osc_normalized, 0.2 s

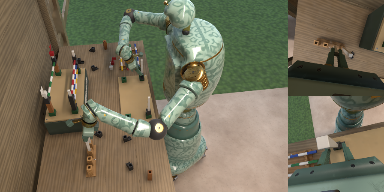R 280 -162 83, -50 0 -87, 1 100 0, 38. L 607 374 182, 28 0 -96, 0 -100 1, 11. Base. Camera 422 1055 1188, -9 -67 -74, -99 14 0

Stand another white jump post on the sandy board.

[0.096, -0.081, 0.192, 0.000, 0.000, -0.105, 0.31, -0.010, 0.004, 0.279, 0.000, 0.000, 0.000, 0.89, 0.000, 0.000, 0.000]
